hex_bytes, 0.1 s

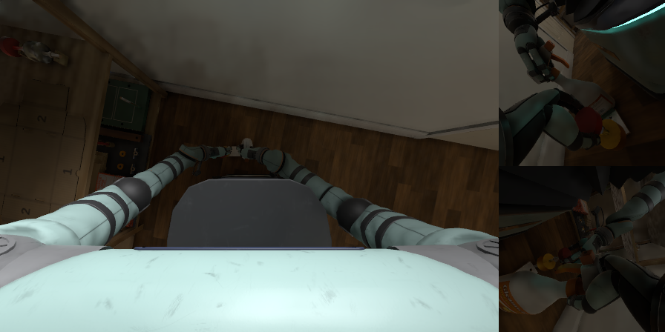R -11 805 66, -9 91 41, -99 -10 1, 25, tips 12 20 104, 17 58 106, 4 56 105. L -125 877 51, 5 99 9, -98 7 -21, 44, tips 14 -11 104, 17 -68 105, 4 -68 105. Base. Head 0 62. Camera 1034, 0 100 -1, 100 0 0

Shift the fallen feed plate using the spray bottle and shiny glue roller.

7F58037E8800800800E188008008008008008008008008007FA8017E1800800800A31800800800800800800800800800800800800800800
